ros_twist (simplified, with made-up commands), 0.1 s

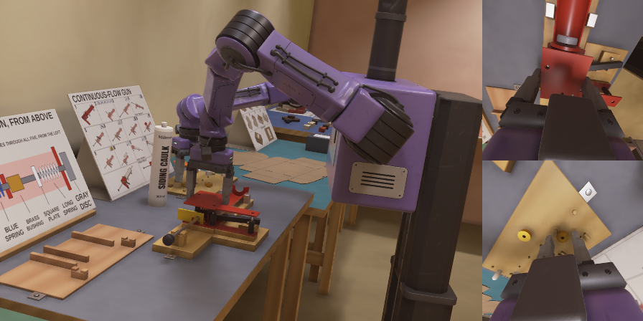R 520 -416 33, 0 0 -100, 73 69 0, 38. L 404 -65 83, -1 -5 -100, -98 19 0, 80. Base. Camera 228 1367 492, 7 -98 -21, -99 -10 12

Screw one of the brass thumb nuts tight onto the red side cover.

right_twist: {linear: {x: 0.007, y: 0.003, z: -0.026}, angular: {x: 0.00, y: 0.00, z: 0.00}}
right_gripper: {position: 0.038}
left_twist: {linear: {x: 0.000, y: 0.000, z: 0.000}, angular: {x: 0.00, y: 0.00, z: 0.00}}
left_gripper: {position: 0.073}
cmd_vel: {linear: {x: 0.000, y: 0.000}, angular: {z: 0.00}}
